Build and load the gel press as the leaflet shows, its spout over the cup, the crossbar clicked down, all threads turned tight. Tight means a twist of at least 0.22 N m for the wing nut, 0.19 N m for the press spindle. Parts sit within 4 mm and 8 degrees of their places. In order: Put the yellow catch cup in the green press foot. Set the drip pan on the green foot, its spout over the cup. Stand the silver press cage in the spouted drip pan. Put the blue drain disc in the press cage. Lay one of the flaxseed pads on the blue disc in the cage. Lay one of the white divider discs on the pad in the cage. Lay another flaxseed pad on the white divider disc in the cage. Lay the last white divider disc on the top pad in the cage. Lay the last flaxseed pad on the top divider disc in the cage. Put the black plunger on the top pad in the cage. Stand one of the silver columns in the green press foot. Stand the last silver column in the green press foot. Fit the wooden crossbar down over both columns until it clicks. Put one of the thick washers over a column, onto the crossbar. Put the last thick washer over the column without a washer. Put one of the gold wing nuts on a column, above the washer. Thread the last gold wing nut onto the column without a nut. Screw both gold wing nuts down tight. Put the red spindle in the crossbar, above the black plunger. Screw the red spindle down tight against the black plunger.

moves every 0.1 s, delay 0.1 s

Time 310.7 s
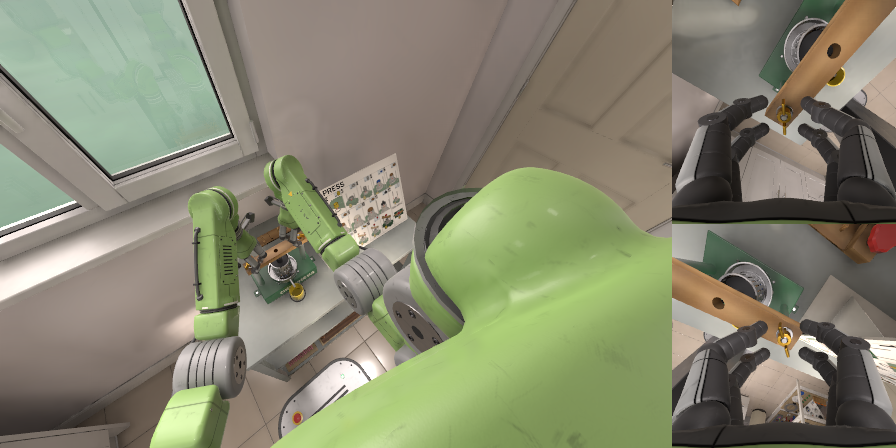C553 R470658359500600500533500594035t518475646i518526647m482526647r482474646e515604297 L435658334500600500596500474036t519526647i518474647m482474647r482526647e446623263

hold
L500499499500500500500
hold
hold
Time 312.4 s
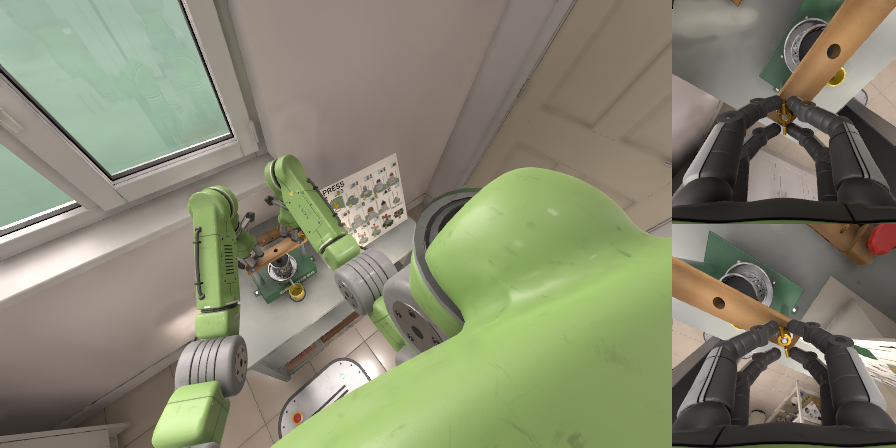C553 R470658359499600500549500587004t518489647i518509647m482513647r482490647e515605297 L435658334500600500590500456001t519509647i518491648m482491647r482510648e446623263

R500500498500532499500t500499500i500494500r500505500 L500499499500538500500t500499499i500504498m500502499r500496498
R500499499500538499500t500501500i500498500m500497499r500503500 L500500499500549500500t500492496i500516492m500512494r500482493
R500500498500541500500t500511496i500489494m500486494r500511494 L500500498500555500500t500484491i500529484m500523486r500471484
R501500498500541500500t500519491i500478486m500474487r500521487 L500499498500557500500t500479488i500534479m500529481r500466479
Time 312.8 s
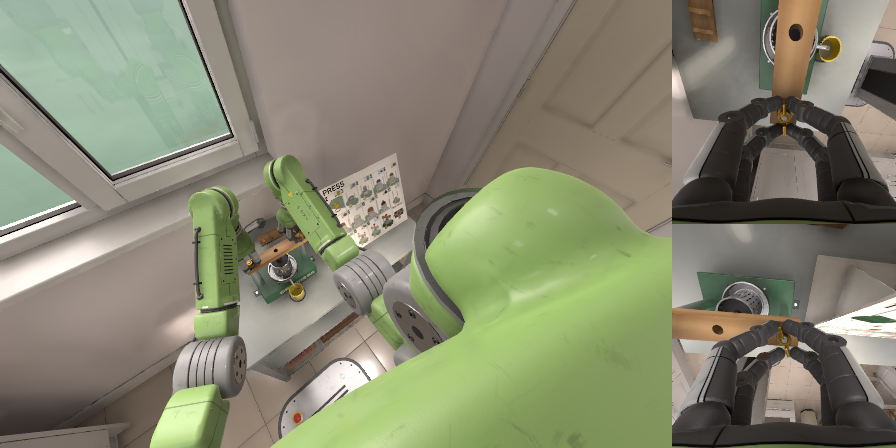C553 R470658359500600500583500556001t518489647i518505647m482512647r482495646e514608297 L435658334500600500551500414000t519507646i518493647m482493646r482508647e447621262

R500499498500542500500t500523487i500470479m500468481r500527481 L500499499500557500500t500479488i500532480r500468480e500490499
R500498498500542500500t500522488i500471481m500470483r500526483 L500498498500557500500
R500498498500542500500 L500498498500557500500
R501498498500542500500 L500498498500557500500
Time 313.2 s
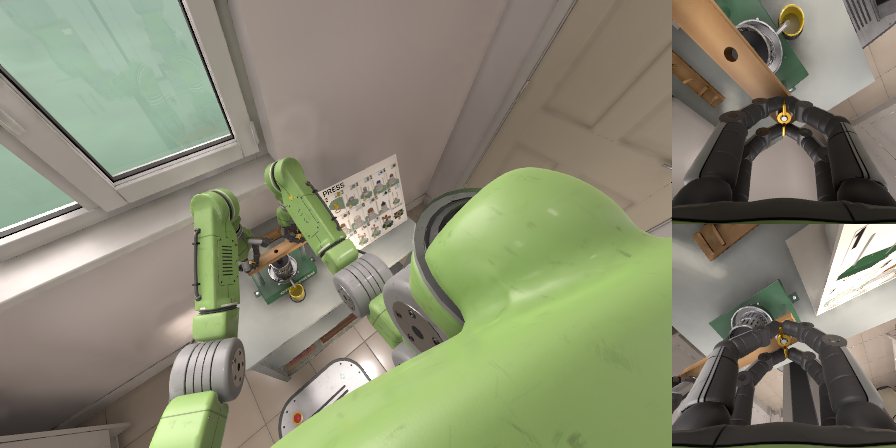C553 R470659359500600500600500500000t518490646i518504646m482510646r482496645e514612297 L436660334500600500473500404000t519507646i518493647m482494646r482507647e447619261

R501498498500542500500 L499498498500557500500
R501498498501542500500 L499498498500557500500
R501498498500542500500 L499498498500557500500
R501498498500539500500 L500498498500553500500
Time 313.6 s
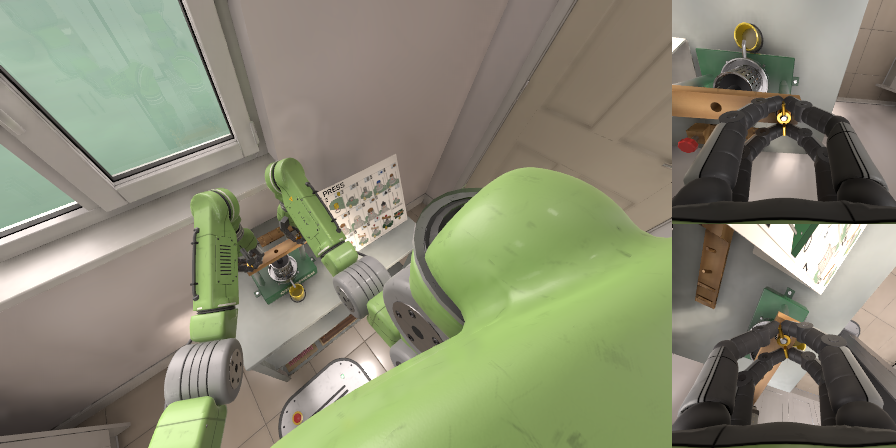C553 R470659359500600500583500445000t518489646i518503645m482510646r482496645e514615297 L436660334500600499412500452000t519506646i518492647m482494646r482508647e447616260

R501498499500526500500i500474483r500525484 L500498499500535500500
Le499493499
Li500534479m500526484
Ri500476484r500523485
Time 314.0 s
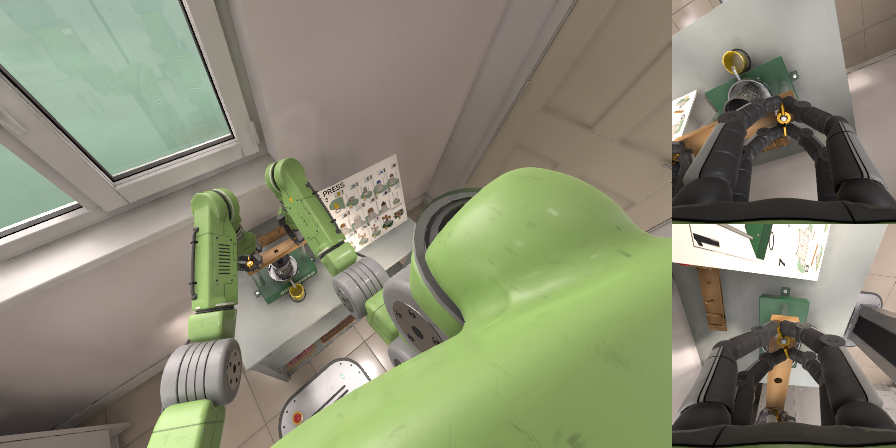C553 R470659359500600500569500428000t517488646i518502645m482511646r482497644e514616298 L436660334500600499402500480000t519505645i518491647m482495645r482509647e447614260

Rt501518491i500481489m500476488r500518490 Lt500487492i500527485m500520488r500474486
R501498498t500506498i500493497m500491497r500506497 Lt500495498i500510497m500507497r500490497
R501497498t500499500i500501500m500501500r500499500 L500497498t500501500i500499500m500499500r500501500
Rt500499500i500501500m500501500 Lt500501500i500499500m500499500
R501497499500501500500t500499499i500502499m500501499r500499499 L500498498t500502499i500499499m500499499r500501499
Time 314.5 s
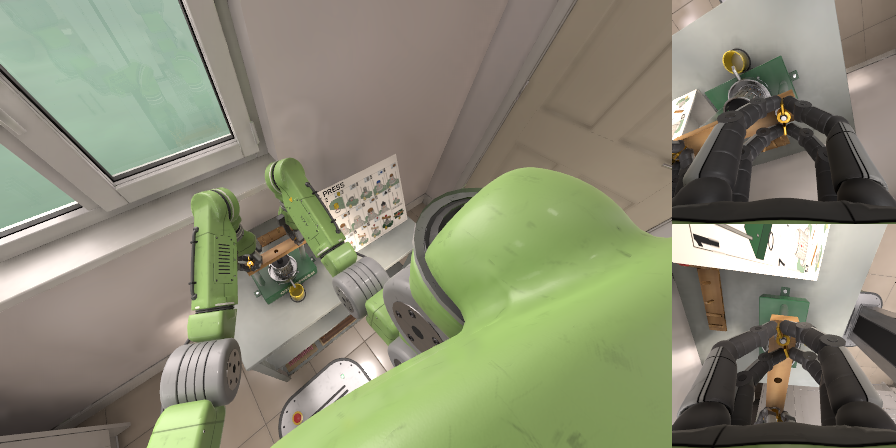C553 R470659359500600500569500428002t517486647i518503646m482513647r482495645e514616298 L436659334500600500402500480001t519506646i518489648m482493646r482511648e447614260

Rt500499499i500502499m500502499r500499499 L500498499500501500500t500502499i500499499m500498499r500501499
Rt500496499i500508500m500505500r500493500 Lt500506500i500496499m500494500r500504499
Rt501489499i500517501m500511500r500483501 Lt500512501i500490499m500488501r500511499
Rt501487500i500519502m500511501r500482502 Lt500516501i500487499m500484501r500514499
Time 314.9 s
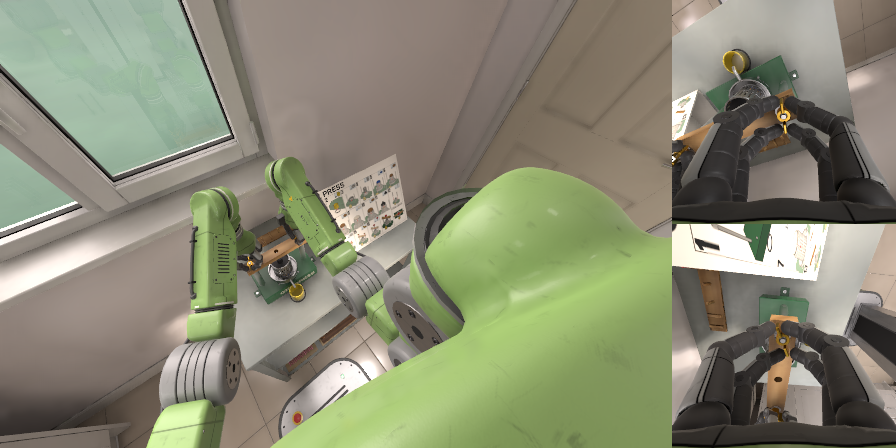C553 R470659359500600500569500427015t518480646i518511645m482518647r482488645e514616298 L435659335500600500402500481013t519513646i518484647m482488646r482515647e447613260

Rt501493500m500507500 Lr500511500
Rt500500501
R499498498t500499500i500506500m500504499r500495500 L500498498i500498500r500502500
R499489498t500493500i500510500m500509500r500490500 L500489498
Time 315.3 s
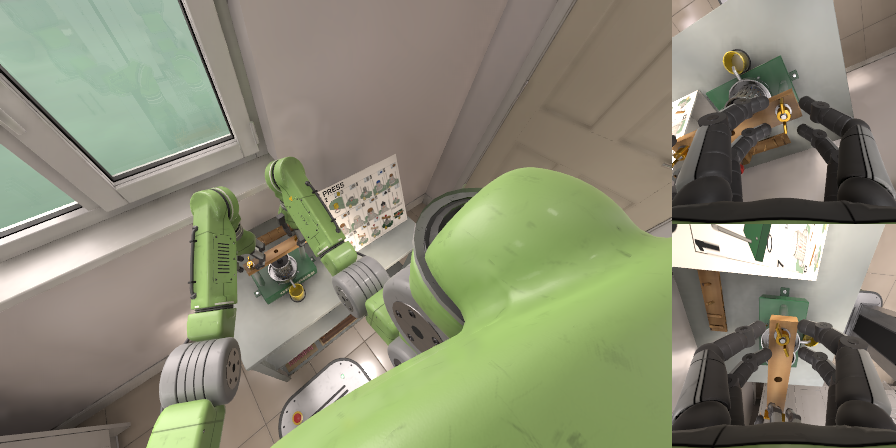C553 R470658359500600500569500427035t518474647i518525647m482526646r482475646e514615298 L435659334500600499402500481034t519525646i518474646m482475646r482526646e447613260

R498478498 L498479498
R490469498 L491470495
R479469497500501500500 L482470492
R466482496 L470481488
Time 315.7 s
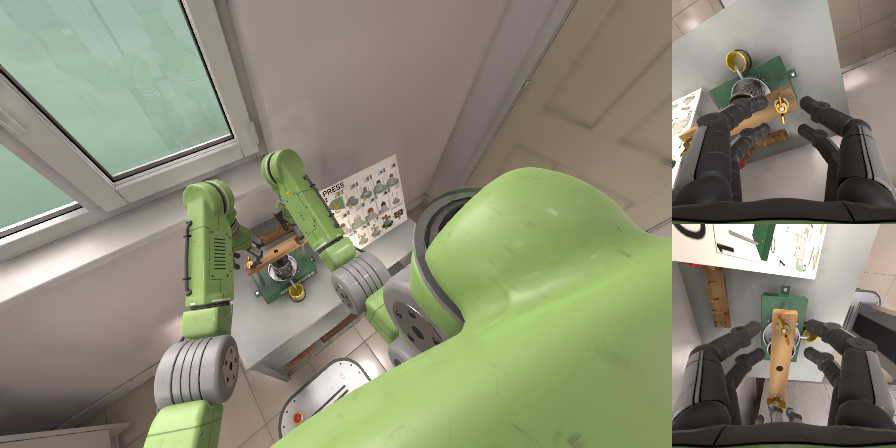C553 R467650359499600500569500427051t518466646i518533647m482533647r482467646e510609300 L433650333500600500402500481034t519525646i518474646m482475646r482526646e445608260

R457499498500502500500 L460496485e485494493
R453514503503502502500 L454508482
R454521510505502504500 L454513482
R462525521507502506500 L461512484
